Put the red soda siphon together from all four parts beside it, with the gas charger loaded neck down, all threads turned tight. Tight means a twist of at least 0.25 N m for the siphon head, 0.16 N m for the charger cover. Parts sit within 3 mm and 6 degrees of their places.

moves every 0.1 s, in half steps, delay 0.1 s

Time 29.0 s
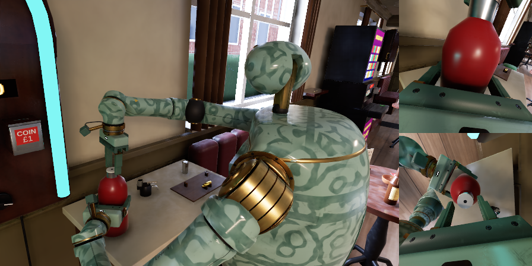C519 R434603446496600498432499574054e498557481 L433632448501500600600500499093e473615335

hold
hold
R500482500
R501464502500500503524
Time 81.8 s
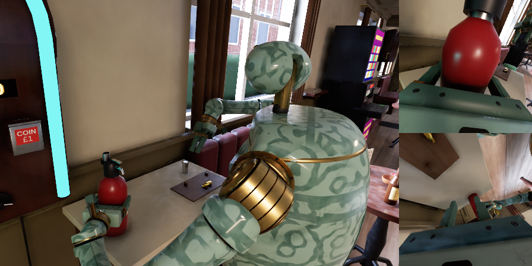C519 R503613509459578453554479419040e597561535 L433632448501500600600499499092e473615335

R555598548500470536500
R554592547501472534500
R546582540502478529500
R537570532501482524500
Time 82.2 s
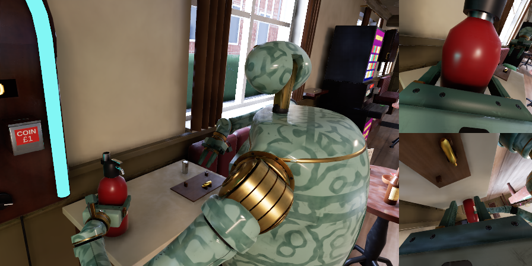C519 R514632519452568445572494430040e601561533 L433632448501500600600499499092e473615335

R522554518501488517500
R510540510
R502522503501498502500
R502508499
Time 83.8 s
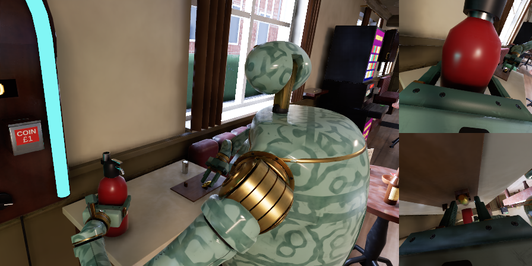C519 R517655522449564443575500434040e594570535 L433632448501500600600499499092e473615335

hold
hold
R502500499500500500472
hold
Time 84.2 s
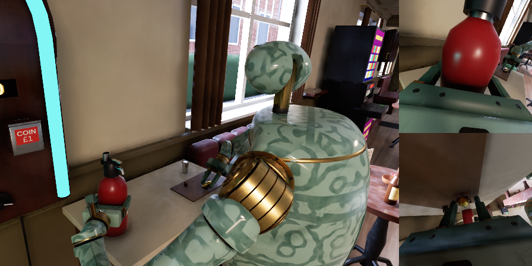C519 R517656522449564443575500434029e593571535 L433632448501500600600499499092e473615335

hold
R500500500500500500493
hold
hold
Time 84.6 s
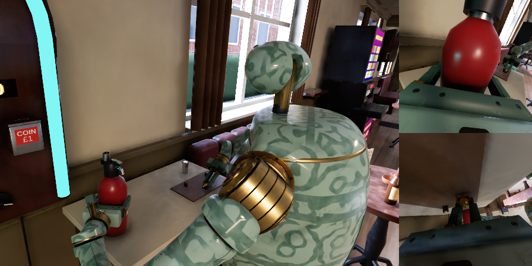C519 R517656522449564443575500434016e593571535 L433632448501500600600499499092e473615335

R500480500500500500504 L503492500
R500460500 L508486501
R498440497499502498500 L518486501
R494428492496506495500 L527488502
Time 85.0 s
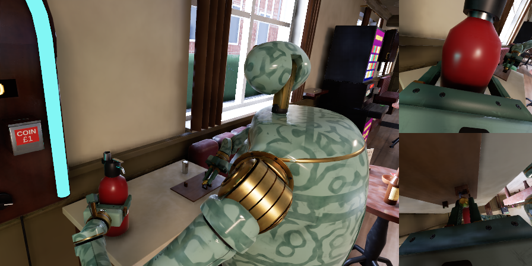C519 R517651523449565443575500433016e595569535 L434631448501501600600500499092e473615335

R482422481491512485500 L532492503
R470420470482520473500 L534492504
R455416459475530461500 L531496504
R445410449470538452500 L528498504
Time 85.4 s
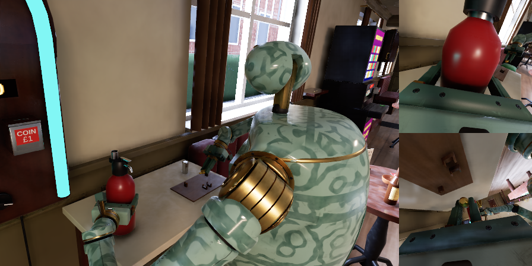C519 R512635518452566443565484426016e599563534 L441630449501501600600500499092e474616332

R442408444469542450500 L517502502
R442406444470544448500 L507506499
R442408444471544449500 L502508499
R440406443472546448500e435504515 L502506499
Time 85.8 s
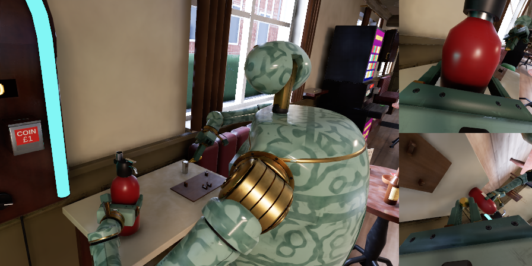C519 R498613505460570441524446419017e591565536 L443632450501500600600500499092e476617332

R440406443474546447500e423496514
R440406443474548447500e415496511
R437412442476548446500e404492506
R435418439477548447500
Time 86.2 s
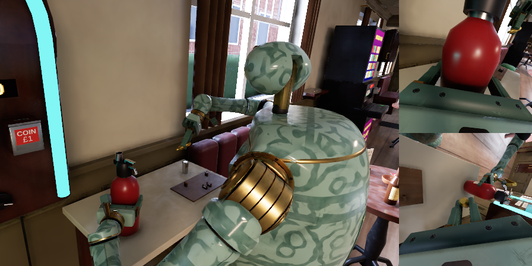C519 R487597494466572440480432429017e579564538 L443632450501500600600499499092e476617332

R427424432478550446500
R422438429478550446500
R418454424480550445500
R416466421482550448500
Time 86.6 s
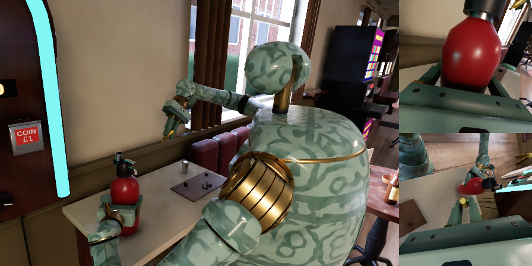C519 R470581478475575438429443459017e549559534 L443632450501500600600499499092e476617332

R412476416485550448500
R411482417486550450500
R411484417486550450500
R414484422488548451500
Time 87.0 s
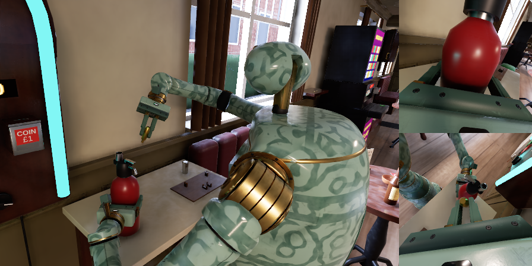C519 R451577461483576438404473493017e525554521 L443632450501500600600499499092e476617332

R427488432490542457500
R440494445494534466500
R461506467497522480500
R481518485498510491500
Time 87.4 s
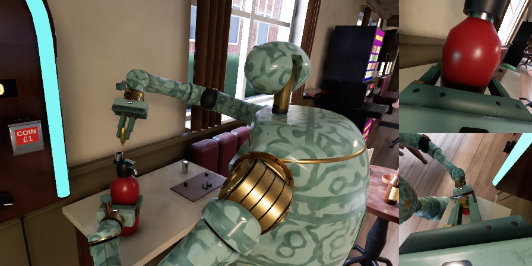C519 R439576449488577438401498517017e511550506 L443632449501500600600499499092e476617332

R493516498498504497500
hold
hold
hold
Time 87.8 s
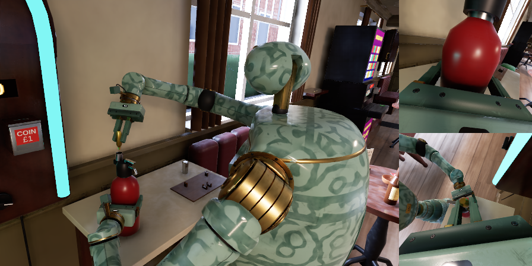C519 R438578449488577437402500518017e511551505 L443632450501500600600499499092e476617332

hold
R500510500497500500500
R497520500494500499500
R497526500
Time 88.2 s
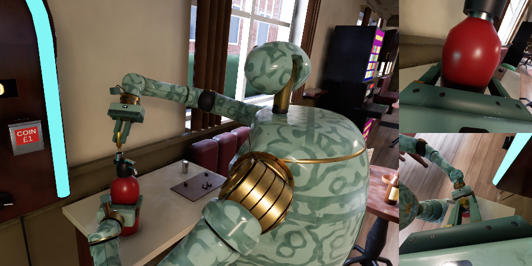C519 R438579449489576436402501518017e511552505 L443632449501500600600500499092e476617332

R500526500
R503524500
R503518500
R502514499
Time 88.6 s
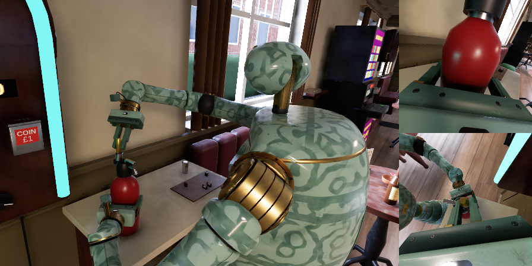C519 R437585449488575435402501519017e511556506 L443632450501500600600499499092e476617332

R502510499
R502506499
hold
hold
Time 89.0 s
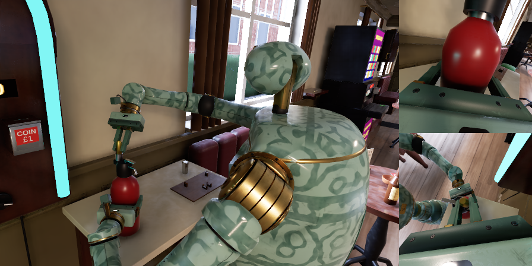C519 R437587449488575435402501519017e511557506 L443632449501500600600500499092e476617332

hold
R502498499500500500517
hold
hold
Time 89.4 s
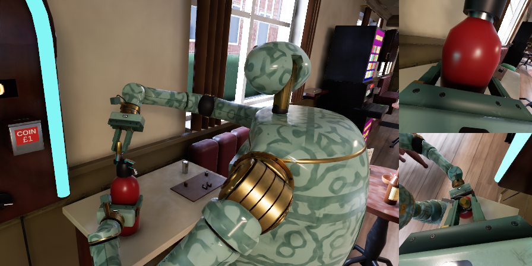C519 R437586449488575435402501519034e511557506 L443632450501500600600499499092e476617332

R500500500
hold
hold
hold
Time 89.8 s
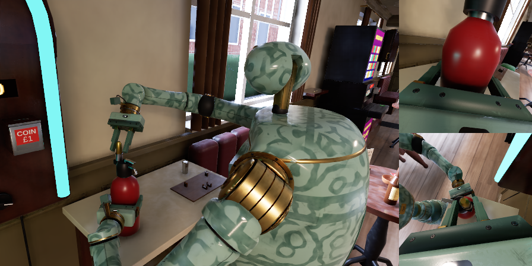C519 R437587449488575435402501519034e511557506 L443632450501500600600499499092e476617332

R500480500
R500458500
R502434503
R506432511502496503522
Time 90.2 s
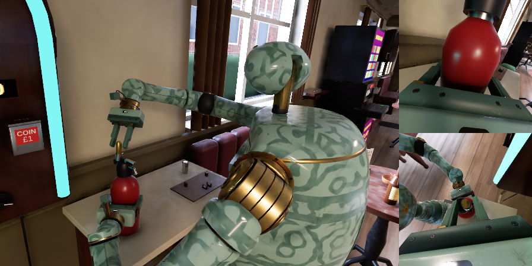C519 R437579449488575435402501518034e511553506 L443632450501500600600499499092e476617332

R521470540509484511500
R536520573516472518500
R548552597521464524500
R551566605524460524500
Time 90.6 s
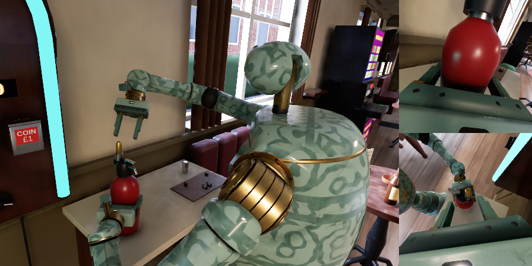C519 R442578460489579440401490505056e514550509 L443632450501500600600499499092e476617332

R552570606526456523500
R553572608524454522500
R553572608523454520500
R553572608525454519500
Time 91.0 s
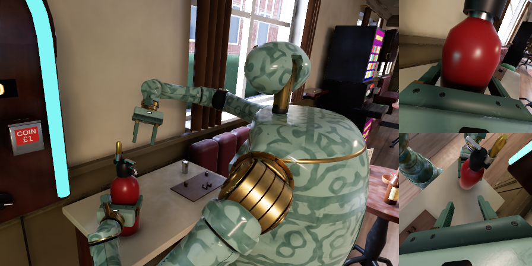C519 R454595485492588453409474467056e529554524 L443632450501500600600499499092e476617332

R553568608525454519500
R552564609525452516500
R553564611524450514500
R554564612525448513500
